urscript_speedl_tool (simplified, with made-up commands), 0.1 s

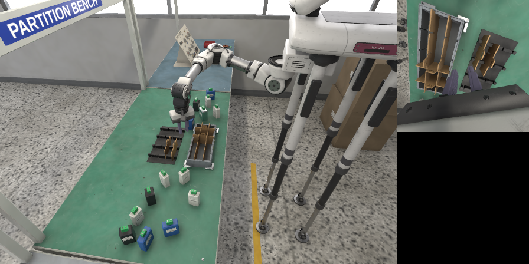R -92 707 856, 0 100 0, -93 0 -37, 24. Base. Camera 852, -2 64 76, 100 2 0

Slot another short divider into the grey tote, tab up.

speedl(in_tool([0.045, 0.131, 0.040, 0.01, -0.03, 1.20]), a=5)
rq_move(199)
set_base([0.000, 0.000, 0.00])
